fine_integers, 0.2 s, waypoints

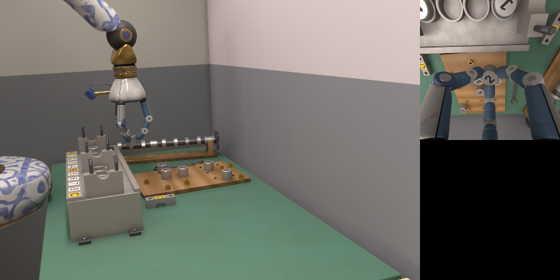R 434 77 129, 1 0 -100, 52 86 1, 23, tips 0 -20 146, 17 10 146, -16 9 146. Base. Camera 306 -1027 353, 29 93 -22, 95 -30 -4
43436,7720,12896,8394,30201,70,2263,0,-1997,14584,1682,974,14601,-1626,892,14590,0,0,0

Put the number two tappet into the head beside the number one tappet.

38655,6777,13675,6284,30798,36,774,0,-1030,14194,439,260,13940,-504,225,13993,-2,3,0
